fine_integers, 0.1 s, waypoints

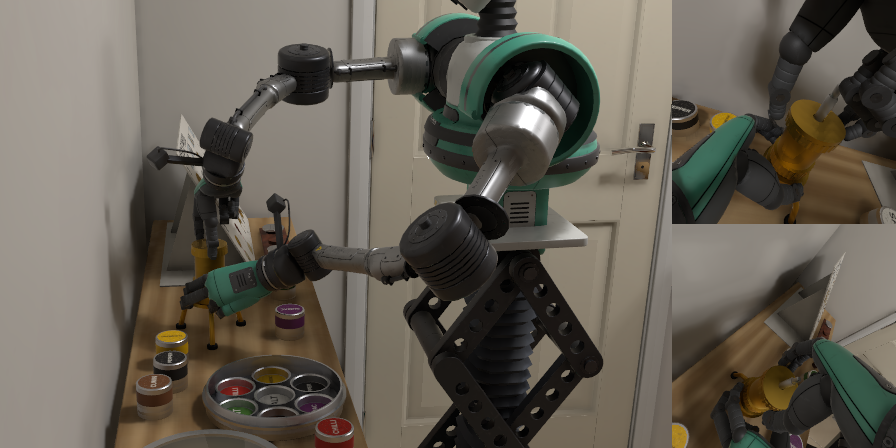R 482 12 163, 0 0 -100, 16 -99 0, 63, tips 16 8 125, 25 85 126, 6 85 126, -10 42 57, -22 42 51. L 479 13 73, 28 -76 -58, -92 -38 5, 59, tips 16 -13 125, 24 -84 125, 7 -89 125, -10 -43 56, -22 -41 51. Base. Camera 461 1424 633, -13 -95 -30, -99 13 2
48179,1238,16338,-31298,-2493,32,6279,1649,750,12462,2484,8512,12552,612,8546,12562,-1001,4232,5687,-2225,4161,5140,47907,1343,7316,20018,-13097,9908,5865,1575,-1280,12454,2439,-8398,12516,671,-8891,12520,-973,-4339,5575,-2179,-4141,5095,0,0,0

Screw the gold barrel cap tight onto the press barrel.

48243,1127,16357,-29791,-9803,24,6615,1591,579,12459,2436,8720,12549,612,8800,12562,-1002,4031,6244,-2124,4017,5544,47918,1391,7328,20013,-13074,9920,4423,1687,-4243,11856,2271,-6943,12366,575,-7192,12272,-981,-4358,5541,-2124,-4101,5132,-17,2,0
